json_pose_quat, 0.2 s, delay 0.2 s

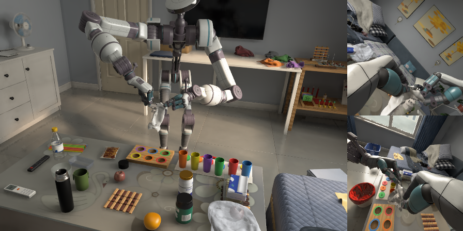R 727 -218 403, -17 13 -98, 62 79 0, 0, tips 21 49 153, 25 68 155, 9 54 84. L 727 -109 392, 30 -94 -17, -95 -30 0, 0, tips 22 -49 154, 25 -67 156, 9 -56 79. Camera 2145 -167 967, -91 7 -41, 6 100 3
{"right": {"position": [0.727, -0.218, 0.403], "rotation": [0.101, -0.324, -0.940, -0.035], "gripper": 0.000, "thumb": [0.021, 0.049, 0.153], "index": [0.025, 0.068, 0.155], "middle": [0.009, 0.054, 0.084]}, "left": {"position": [0.727, -0.109, 0.392], "rotation": [0.379, 0.616, -0.452, 0.522], "gripper": 0.000, "thumb": [0.022, -0.049, 0.154], "index": [0.025, -0.067, 0.156], "middle": [0.009, -0.056, 0.079]}}

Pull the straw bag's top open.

{"right": {"position": [0.727, -0.219, 0.403], "rotation": [0.100, -0.325, -0.940, -0.034], "gripper": 0.017, "thumb": [0.022, 0.032, 0.154], "index": [0.023, 0.085, 0.154], "middle": [0.009, 0.054, 0.092]}, "left": {"position": [0.727, -0.107, 0.392], "rotation": [0.378, 0.617, -0.452, 0.522], "thumb": [0.025, -0.085, 0.137], "index": [0.031, -0.031, 0.138]}}
